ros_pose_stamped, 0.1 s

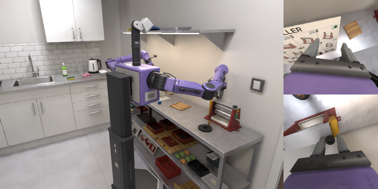R 585 -346 189, 0 0 -100, 28 96 0, 39. L 499 295 294, 48 -33 -82, -56 -83 0, 72. Base. Camera -701 -1053 691, 57 75 -33, 80 -61 -2
right_pose: {position: {x: 0.5851, y: -0.3458, z: 0.1892}, orientation: {x: -0.140, y: -0.990, z: 0.001, w: 0.001}}
right_gripper: {position: 0.0389}
left_pose: {position: {x: 0.4986, y: 0.2952, z: 0.2940}, orientation: {x: 0.911, y: -0.281, z: 0.289, w: 0.090}}
left_gripper: {position: 0.0723}
base: {forward: 0.0000, left: 0.0000, turn_left: 0.000}

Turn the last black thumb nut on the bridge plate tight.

right_pose: {position: {x: 0.5859, y: -0.3470, z: 0.1880}, orientation: {x: 0.056, y: -0.998, z: 0.002, w: 0.000}}
left_pose: {position: {x: 0.4984, y: 0.2942, z: 0.2939}, orientation: {x: 0.911, y: -0.280, z: 0.289, w: 0.089}}
base: {forward: -0.0001, left: 0.0000, turn_left: -0.001}
